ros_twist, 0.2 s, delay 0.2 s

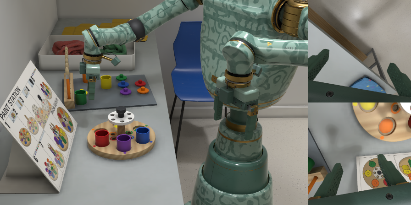R 534 -251 145, 10 -3 -99, 37 93 1, 66. L 410 370 272, 1 0 -100, 0 100 0, 110. Base. Camera 1136 1109 843, -49 -75 -45, -84 54 1

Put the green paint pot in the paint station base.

right_twist: {linear: {x: -0.053, y: -0.222, z: 0.022}, angular: {x: -0.04, y: -0.12, z: 0.00}}
right_gripper: {position: 0.066}
left_twist: {linear: {x: 0.000, y: 0.000, z: 0.000}, angular: {x: 0.00, y: 0.00, z: 0.00}}
left_gripper: {position: 0.110}
cmd_vel: {linear: {x: 0.000, y: 0.000}, angular: {z: 0.00}}
